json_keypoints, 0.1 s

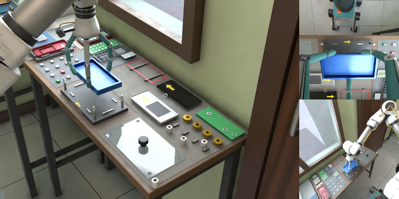R 426 79 101, -3 2 -100, 41 91 0, 100, tips 0 -52 199, 43 22 200, -61 34 199. Base. Camera 42 -926 782, 42 69 -59, 86 -51 1
{"arm": {"points": [429.0, 77.5, 220.8, 401.3, 24.5, 100.7, 450.7, 134.2, 101.1], "thumb": [0.0, -52.0, 199.1], "index": [43.0, 21.7, 199.7], "middle": [-60.6, 34.3, 199.4]}, "base": [0.0, 0.0, 0.000]}

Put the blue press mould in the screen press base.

{"arm": {"points": [411.6, 70.6, 186.0, 385.8, 24.3, 66.1, 429.2, 120.4, 66.0], "thumb": [0.0, -45.2, 198.5], "index": [33.1, 23.0, 198.8], "middle": [-40.4, 21.2, 199.4]}, "base": [0.0, 0.2, 0.000]}
